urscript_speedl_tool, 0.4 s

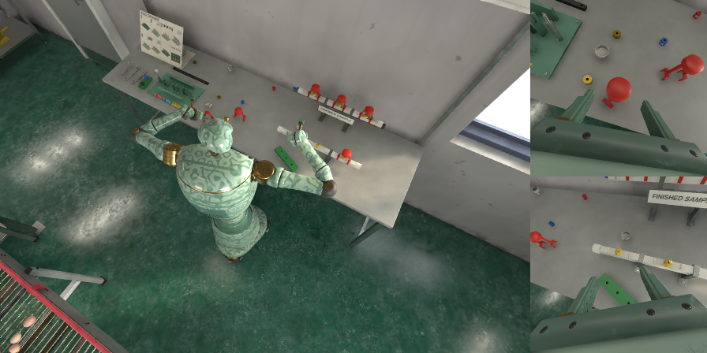R 144 1333 885, 3 79 61, 100 0 -5, 72. L -451 1453 1142, 24 80 55, 92 0 -40, 82. Base. Camera 2437, -2 91 42, 100 2 0

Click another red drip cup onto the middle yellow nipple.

speedl(in_tool([0.000, 0.000, 0.000, 0.00, 0.00, 0.00]), a=5) # right
rq_move(89) # right
speedl(in_tool([-0.002, -0.003, 0.086, 0.00, -0.02, 0.02]), a=5) # left
rq_move(65) # left
set_base([0.000, 0.000, 0.000])
